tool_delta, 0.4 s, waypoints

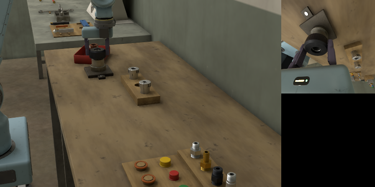R -126 409 1400, 0 100 0, 100 0 2, 57. Camera 489, 0 38 93, 100 1 0

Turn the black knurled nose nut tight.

R477490500501500604491
